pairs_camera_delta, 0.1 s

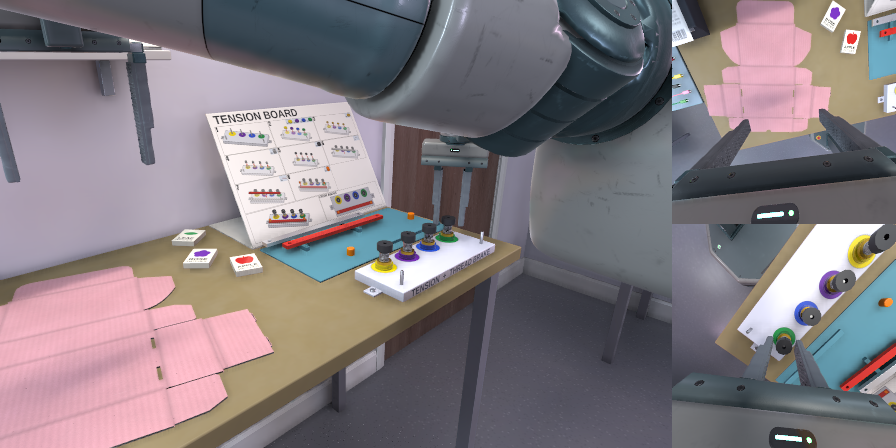R 242 -12 939, 0 94 35, -97 -9 24, 40. L -293 -73 508, 0 94 35, 80 -21 56, 128. Base. Camera 380, 0 -94 -35

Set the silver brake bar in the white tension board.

R: position x=-3 y=-13 z=-4 rotation rx=+0.0 ry=-14.5 rz=-5.5 | L: position x=+0 y=+0 z=+0 rotation rx=+0.0 ry=+0.0 rz=+0.1 | base forward=+0 left=+0 turn_left=+0.0
